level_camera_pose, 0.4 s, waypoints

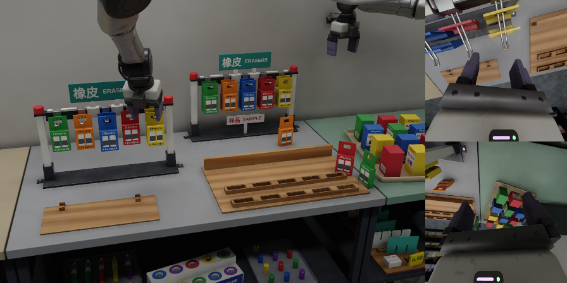R 474 428 1676, -1 100 0, 85 1 53, 94. L -184 493 1222, 5 94 34, 99 1 -17, 60. Base. Camera 1583, 0 43 90, 100 0 0
R619607669499600500585501553094 L454623556505594534599501483060 B500500500

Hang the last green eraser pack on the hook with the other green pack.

L493627556514594531592500460060
